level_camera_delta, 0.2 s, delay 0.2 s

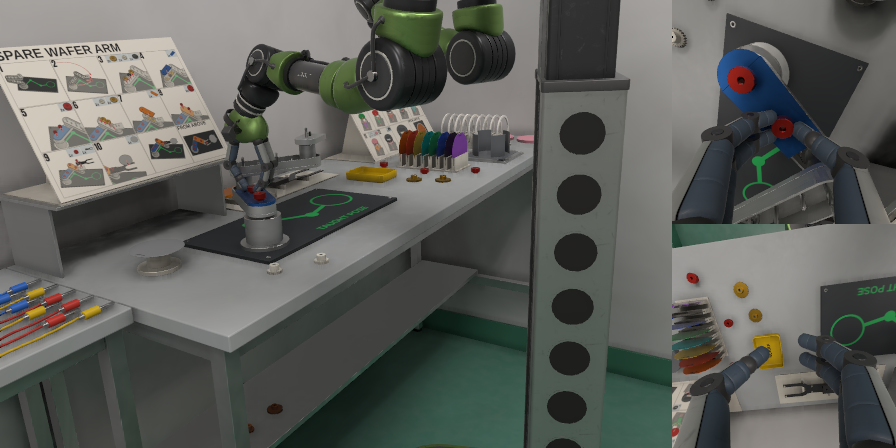R 135 174 1577, 0 100 0, -60 0 -80, 32, tips 0 -25 145, 12 24 147, -12 24 147. L -185 292 1225, 1 100 -1, -92 1 40, 15, tips 0 17 145, 12 -16 147, -12 -15 146. Base. Camera 403, -2 30 95, 100 6 0

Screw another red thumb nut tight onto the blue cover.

R500500500500500500499t500501500i500500500m500500500 L499500500502527501485t500489496i500509496m500507498 B500500500
